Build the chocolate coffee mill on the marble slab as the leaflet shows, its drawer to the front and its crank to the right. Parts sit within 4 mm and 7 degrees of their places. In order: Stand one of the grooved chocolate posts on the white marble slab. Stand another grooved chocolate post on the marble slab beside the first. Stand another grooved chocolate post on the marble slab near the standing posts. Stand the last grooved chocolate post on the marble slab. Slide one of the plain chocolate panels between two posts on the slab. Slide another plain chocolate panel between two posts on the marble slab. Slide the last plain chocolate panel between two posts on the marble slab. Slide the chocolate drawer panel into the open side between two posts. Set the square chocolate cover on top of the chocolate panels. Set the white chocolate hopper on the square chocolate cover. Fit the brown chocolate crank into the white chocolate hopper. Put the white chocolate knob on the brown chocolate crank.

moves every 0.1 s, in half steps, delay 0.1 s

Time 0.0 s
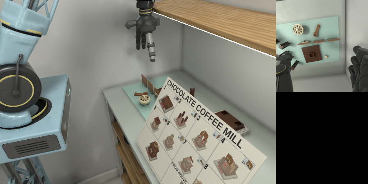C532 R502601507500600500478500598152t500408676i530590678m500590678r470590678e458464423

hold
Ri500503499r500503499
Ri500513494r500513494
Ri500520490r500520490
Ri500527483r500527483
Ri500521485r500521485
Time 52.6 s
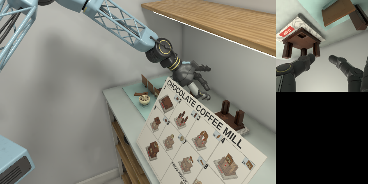C532 R561628447571570501514485598035t500470675i530621660m500528678r470625657e421507431

R496480520500466496500
R497478517502466495500
R498478514502466495500
R501476513502466495500
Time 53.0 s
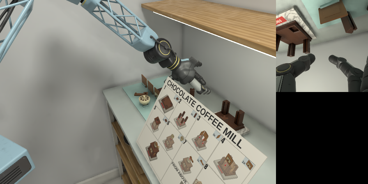C532 R560624452572568516492485599035t500470675i530621660m500528678r470625657e425500422

R500476513502464495500
R498478514505464496500
R500482513505466496500
R500486513504464498500
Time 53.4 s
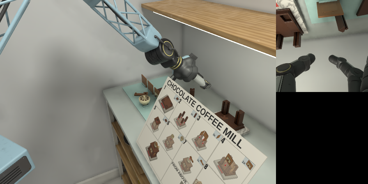C532 R560619455568564534467485593035t500470675i530621660m500528678r470625657e433493407

R496492515504464498500e551492419
R497494512504464498500e548498427
R494500516503464501500e544506438
R495504513501468502500e542510448
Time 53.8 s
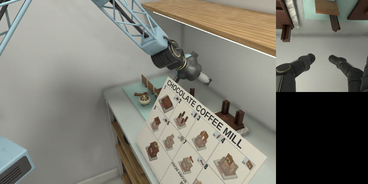C532 R559617459560562551445485582035t500470675i530621660m500528678r470625657e442491392

R495510513501468502500e541514455
R495512513500468504500e541518464
R495518513500468504500e538524476
R493520514499470503500e534526487
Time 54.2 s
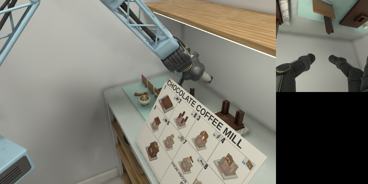C532 R557618463546562563427485567035t500470675i530621660m500528678r470625657e450494383

R490524518497470503500
R492526517495470504500
R491528515495470504500
R490528518497470503500
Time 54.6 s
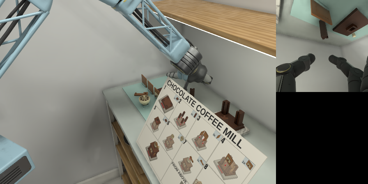C532 R555622466530565570415485550035t500470675i530621660m500528678r470625657e456499383

R490526518497470503500
R490526518495470502500
R491530515496474502500
R492534512498480501500
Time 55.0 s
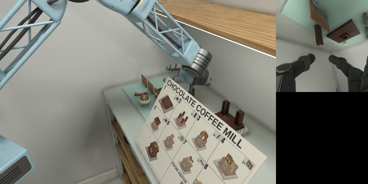C532 R552628470513568573406485531035t500470675i530621660m500528678r470625657e461507387

R496530506498488501500
hold
hold
R500498500
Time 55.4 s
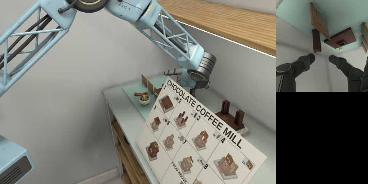C532 R551634472505569572404485521035t500470675i530621660m500528678r470625657e464512389

hold
hold
hold
R500498500
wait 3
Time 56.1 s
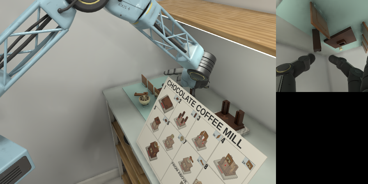C532 R551633472505569573404485522035t500470675i530621660m500528678r470625657e464512389

R507508497t500499500m500501500
R514518492
R514528492
R507532497
R502530499
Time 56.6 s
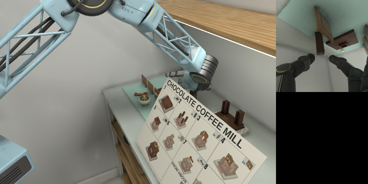C532 R553637471505569572404485522036t500469675i530621660m500529678r470625657e466515389

R502526499
R499516498
hold
hold
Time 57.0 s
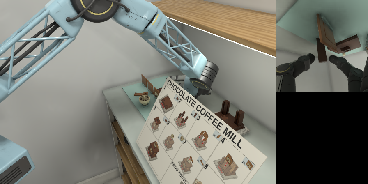C532 R554642471505569573404484522036t500469675i530621660m500529678r470625657e468518389

Rt500501500i500503497m500498500
Rt500504500m500495500
R500500500
Rt500504500m500495500
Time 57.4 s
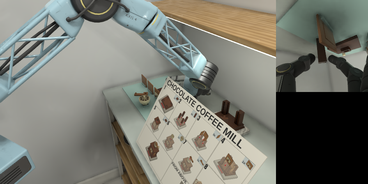C532 R554642471505569573404485522032t500471675i530621661m500526678r470625657e468518389

Rt500504500m500495500
Rt500504500m500495500
Rt500504500m500495500
Rt500504501m500495500
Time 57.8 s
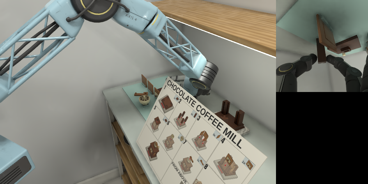C532 R554642471505569573404485522021t500475675i530620661m500520678r470625657e468518389

Rt500500501m500499500
Rt500502499i500503497m500494498r500498502
Rt500507497i500499500m500487495r500493506
Rt500511496i500496503m500483493r500493506
Ri500494504r500492506
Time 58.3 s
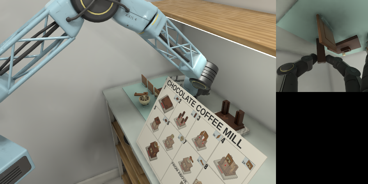C532 R554642471505569573404485522018t500477676i530618662m500518678r470622659e468518389

Rt500511496i500495503m500484494r500492506
Ri500498502r500492506
Rt500511496i500501499r500492505
Ri500502499r500492505
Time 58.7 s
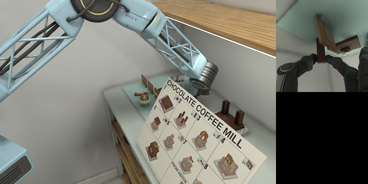C532 R554642471505569573404485522016t500477675i530607671m500517677r470612667e468518389

R500496500i500499500r500492505
R501476497500502500500i500497502r500492505e493484490
R500452496502504499500i500496502r500492504
R502440486501516497500i500496502r500495502
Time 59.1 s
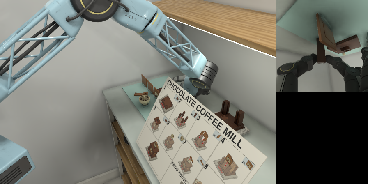C532 R554641471506569572404485522016t500477675i530607671m500517677r470603673e468517388

R504442480501526497500r500497501
R504446476501534497500i500496502r500497501
R507452473501536497500i500496502
R506456471501536497500
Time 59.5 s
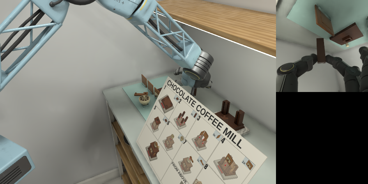C532 R555629467519568571409486538016t500477675i530602673m500517677r470597675e460506385

R507458473501536497500i500496501
R509464472500538496500
R507472473499538498500i500496501
R510482473500538500500
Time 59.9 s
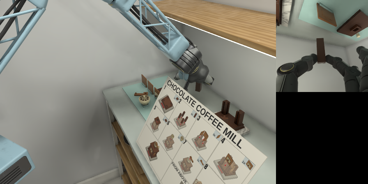C532 R557619460541566563424487563016t500477675i530596675m500517677r470595676e450494382

R513488474500538500500
R513498474498538501500
R511502475498536501500
R513508476499536503500
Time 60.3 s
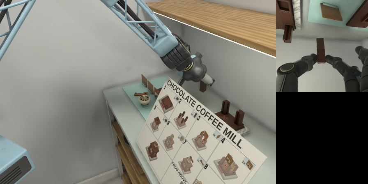C532 R560618454554567551441486580016t500477675i530595676m500517677r470595676e446491384

R516512477499538503500
R518518476500538504500
R515520480500536504500
R516520477501538502500
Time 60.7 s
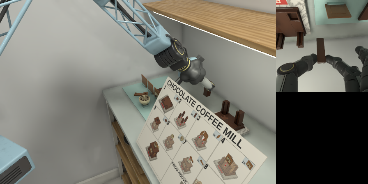C532 R563621448564569534467484593016t500477675i530595676m500517677r470595676e439493399

R513518481501538502500
R508514488500536500500
R508514483498536501500
R506514489498536501500
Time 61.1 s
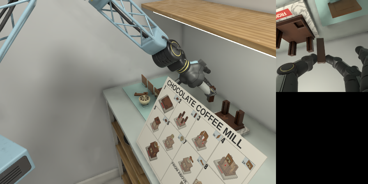C532 R565624444569570520490482598016t500477675i530595676m500517677r470595676e434497411

R505510491497534499500
R503508492499532498500
R499506494499532498500
R499504494497532499500
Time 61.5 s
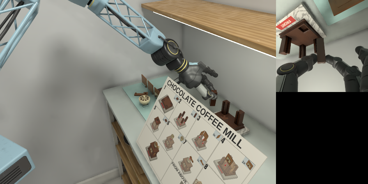C532 R566627441571571503514482597016t500477675i530595676m500517677r470595676e428505425

R498506496497532499500
R498504495497532499500
R498504495497532499500
R497502497496530500500
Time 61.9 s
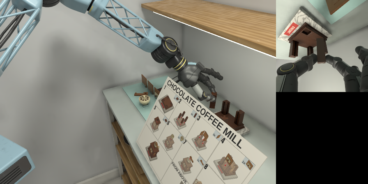C532 R565628440569571486536483592016t500477675i530595676m500517677r470595676e423513435

R497502497496530500500
R497502497497532499500
R496504495497532499500
R496504495497532499500
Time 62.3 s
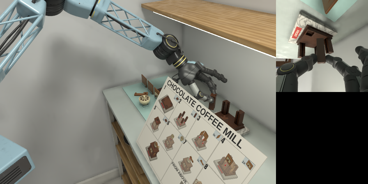C532 R564629438564571470556485582016t500477675i530595676m500517677r470595676e421521442

R496502495497530499500
R498502495496530500500
R498502495496532502500
R496504495498532501500
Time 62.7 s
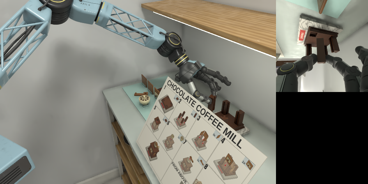C532 R563630437556570455573486567016t500477675i530595676m500517677r470595676e423529446

R498502495498530501500
R498504495498530501500
R498506492498530501500
R499512494498524501500
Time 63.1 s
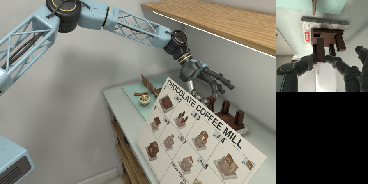C532 R562631436543570443586487549016t500477675i530595676m500517677r470595676e428537447

R499516494498516501500
R501514497498508501500
hold
hold
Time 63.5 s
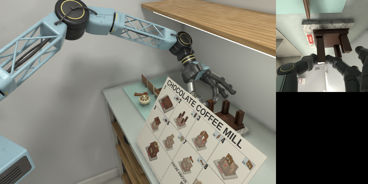C532 R562633434535569437592488538016t500477675i530595676m500517677r470595676e433544447

R499498498
R499500498
R502506495503502501500
R503512492t500512496m500485495
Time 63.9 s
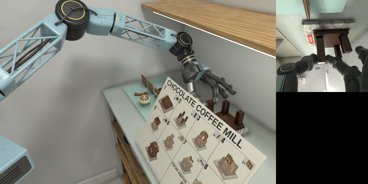C532 R562634434535569437592488538016t500477675i530595676m500517677r470595676e433544447

R503510492503502501500
R501506497
R499506498
R500508500
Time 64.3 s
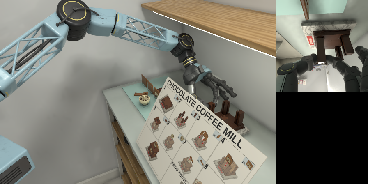C532 R562635433534570437592488536016t500478675i530595676m500518678r470595676e435544446

R500510500
R500508500
R499506498
R498502501
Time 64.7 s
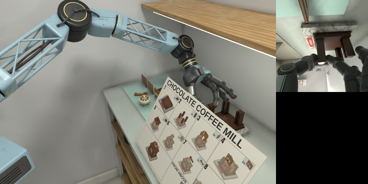C532 R562637433534570437592488536016t500478675i530595676m500518678r470595676e435545446

hold
R500500500
hold
hold
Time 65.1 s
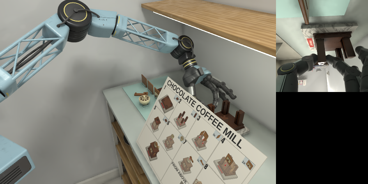C532 R562638433534570437592488536016t500478675i530595676m500518678r470595676e435545446

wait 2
R499500498
hold
R500500500
hold
R500504500
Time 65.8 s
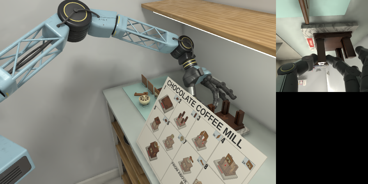C532 R562638433534570437592488536016t500478675i530595676m500518678r470595676e435545446

R500510500
R500512500
hold
hold
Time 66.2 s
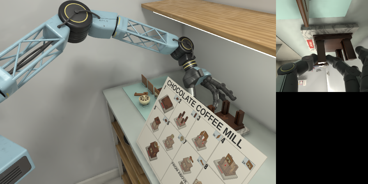C532 R562640433534570437592488536016t500478675i530595676m500518678r470595676e435547447

hold
Rt500508497m500488496
Rt500503499m500496499
Rt500499500m500501500
hold
R500502500t500499500
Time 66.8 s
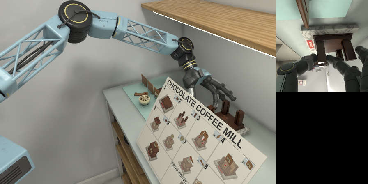C532 R562640433534570437592488536018t500477675i530595676m500519679r470595676e435547447

Rt500499500m500500499
Rt500497500i500502499m500503500r500502499
Rt500494500i500511495m500507500r500511494
Ri500520489m500506500r500517491
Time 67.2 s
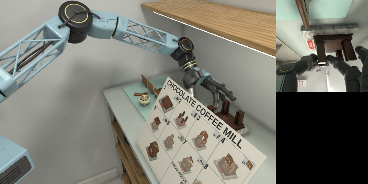C532 R562640433534570437592488536021t500475676i530595676m500521678r470595676e435547447

Rt500497500m500503500r500516490
Rt500500501i500515490r500515490
Rt500501500i500511491r500512491
Ri500509493r500509493
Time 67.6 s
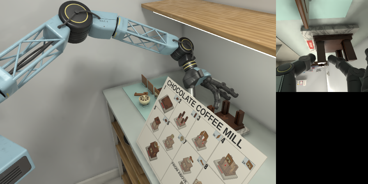C532 R562640433534570437592488536031t500471676i530615664m500526678r470614665e435547447

Rt500501500r500506495
hold
R498496501498500501500
R496478506496500500500
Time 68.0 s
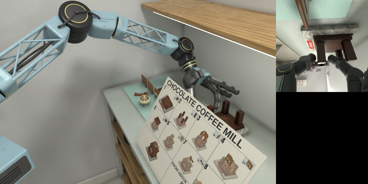C532 R562640433534570437592488536030t500472676i530625657m500526678r470624657e435547447

R492460517492502497500
R481458540491502495500
R466470560490502493500i500500499
R454482578491500491500
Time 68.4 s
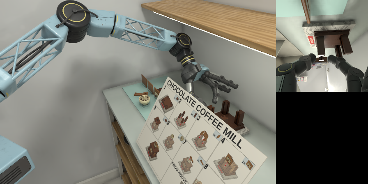C532 R560633437534567434592488536030t500472676i530624657m500526678r470624657e433547448

R450486584491500491500i500501499e455532536
R456490573492500493500
R466494555493500494500
R482496528
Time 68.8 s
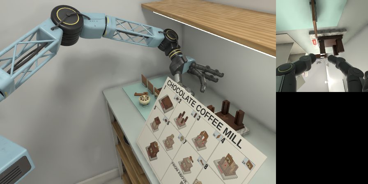C532 R550630453538561431592485537030t500472676i530625656m500526678r470624657e423551455

R494498511
hold
hold
hold
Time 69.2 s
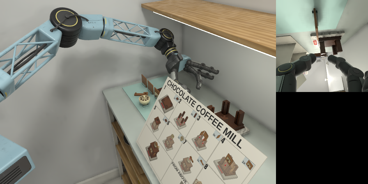C532 R548630457539559430591484537030t500472676i530625657m500526678r470624657e422553456

Rt500491503i500495504m500509503r500496504
Rt500470507i500485512m500528506r500485512
Rt500449503i500474517m500550502r500475517
Rt500445497i500472516m500550497r500473516
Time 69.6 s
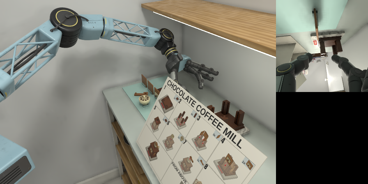C532 R548630457539559430591484537084t500446682i530611668m500554684r470610668e422553456

Rt500464494i500480510r500480510
Rt500481495m500518496
Rt500490496m500508498
hold
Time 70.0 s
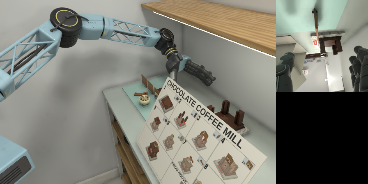C532 R548630457539559430591484537152t500411678i530591677m500589679r470591678e422553456

R500502500t500499498i500497500m500499499r500498500
R498510501497502499500t500504499i500494500m500495499r500494500
R497520503t500508500i500492500m500492500r500492500
R498526505497502499500t500509500i500491500m500491500r500491500
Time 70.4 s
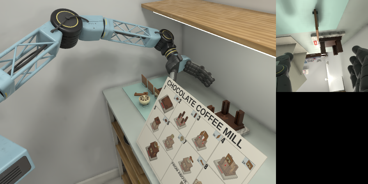C532 R548631457539559429592484537151t500411676i530586678m500586678r470586678e422554456

R498522505497500499500t500510500i500490500m500491500r500490500
R499514503497500499500t500509500i500490500m500490500r500490500
Rt500507500i500490500m500490500r500490500
Rt500506500i500489500m500489500r500490500
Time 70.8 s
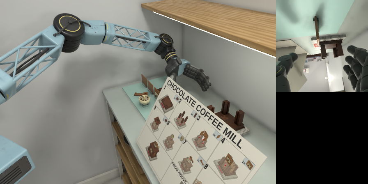C532 R548635458539557427592484537124t500424676i530572678m500572678r470572678e423559457

Rt500506500i500489500m500489500r500489500
Rt500507500i500489500m500489500r500489500
Rt500508500i500489500m500489500r500489500e494510505
Rt500509499i500489500m500489500r500489500e486526513
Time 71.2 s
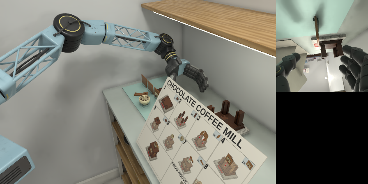C532 R548635458539557428592484537106t500430677i530559678m500560678r470560678e423559457

Rt500509499i500489500m500489500r500489500e482532515
Rt500510500i500489500m500489500r500489500e482536515
R500498500t500510500i500488500m500489500r500489500e484536514
Rt500511500i500488500m500489500r500489500e486542513
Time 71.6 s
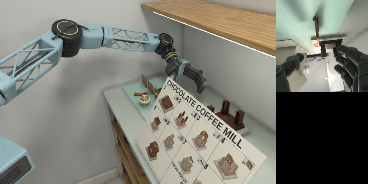C532 R547635458538557428592484536082t500440676i530546678m500546678r470546678e420564460

Rt500510500i500488500m500488500r500489500e483540512
R502498499t500510500i500489500m500488500r500488500e482552513
Rt500511500i500489500m500488500r500488500e485552511
Rt500512500i500489500m500489500r500488500e490542507
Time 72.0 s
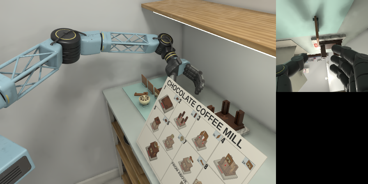C532 R548635458539557428592485537056t500452676i530532678m500532678r470532679e416573462

Rt500512500i500495500m500494500r500494500e492544506
R499500503t500512500i500496500m500495500r500495500
Rt500512500e496522502
Rt500512500i500498500
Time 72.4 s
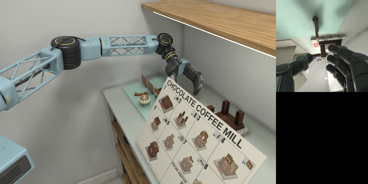C532 R548635458539557428592485537034t500466676i530524678m500523679r470523679e415580463

Rt500503499i500497499m500498499r500498499
Rt500501500i500499500m500500499r500500499
Rt500503500
R498504501t500505499i500499500m500499500r500499500
R491516504t500509497i500497499m500496499r500496499
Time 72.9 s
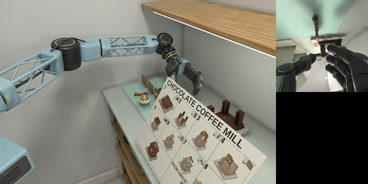C532 R548635458539557428592485537025t500473676i530522678m500521678r470522678e414582463

R486530508t500501500i500501500m500501500r500501500
R484538509r500501501
R490540507501500497500i500502501r500502501
R495538502
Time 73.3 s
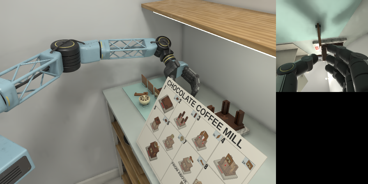C532 R545640459539557427592485537021t500477675i530522678m500521677r470521678e413585464

R498530501500500500500
R500516500
hold
Ri500498500r500499500
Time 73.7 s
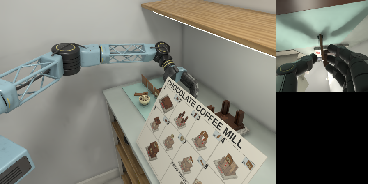C532 R545646459539557427592484537023t500476676i530523678m500522678r470522678e413588464

R500500500t500504500i500495500m500497501r500496500
Ri500494500m500496501r500495500
Rt500505500i500494500m500495500r500495500
Rt500505500i500494500m500494500r500495500
